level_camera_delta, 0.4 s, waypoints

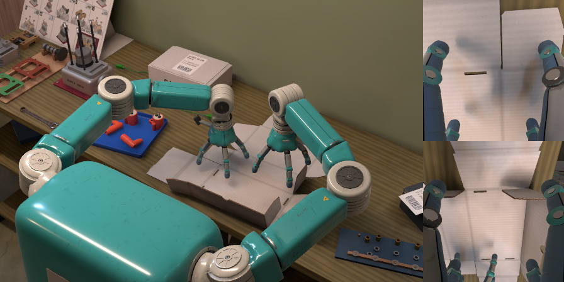R 170 1132 1240, 0 100 0, -98 0 -20, 126, tips 0 -73 123, 73 0 123, 0 73 123, -73 0 123. L 15 1251 1404, 1 100 -1, -16 1 99, 126, tips 0 70 125, 70 0 124, 0 -74 122, -73 0 123. Base. Camera 1296, -1 64 76, 100 1 0

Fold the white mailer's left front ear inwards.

R449559528500499500500t500500500i500500500m500500500r500500500 L436451507500502501499t500501500i502500499m500501501r501500500 B500500500
